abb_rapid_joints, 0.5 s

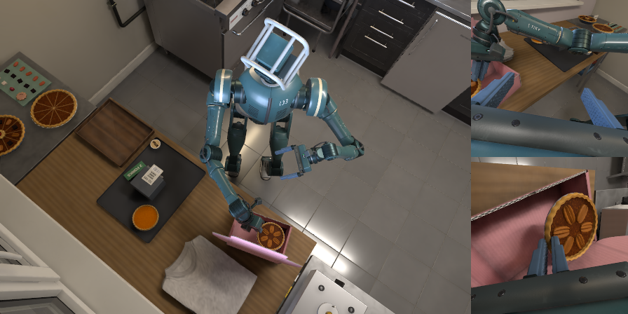R joints 71 4 -44 52 -117 82 -123, 644 4 116, 21 48 -85, 33 78 53, 8. L joints 45 44 -22 129 -84 68 -16, 388 69 268, 22 -89 -40, -98 -20 -8, 110. Torso joints 368. Base. Camera 881 -127 1492, -38 0 -92, -9 100 4
T_ROB_R: MoveAbsJ [71.4,4.2,-44.1,52.0,-116.7,82.4,-123.5], vmax, fine, tool0;
T_ROB_R: g_MoveTo 8.5;
T_ROB_L: MoveAbsJ [45.3,44.0,-21.7,128.8,-84.1,68.5,-15.5], vmax, fine, tool0;
T_ROB_L: g_MoveTo 110.0;
Set_torso [368.2];
Set_base [0.0,0.0,0.0];

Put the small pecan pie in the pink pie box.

T_ROB_R: MoveAbsJ [64.9,3.8,-46.0,49.4,-118.1,74.7,-127.4], vmax, fine, tool0;
T_ROB_R: g_MoveTo 6.1;
T_ROB_L: MoveAbsJ [45.3,44.0,-21.7,128.8,-84.1,68.5,-15.4], vmax, fine, tool0;
Set_base [0.0,0.1,0.0];
